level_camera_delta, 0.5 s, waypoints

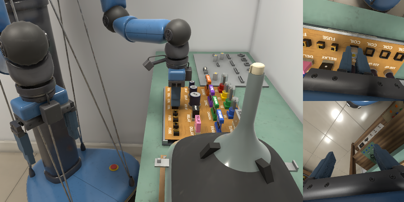R -221 360 438, 0 100 0, 66 0 75, 94. L 72 428 730, 0 100 0, 6 0 100, 15. Base. Camera 1221, -1 51 86, 100 2 0

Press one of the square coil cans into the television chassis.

R499500500 L499498500500500500511 B500500500
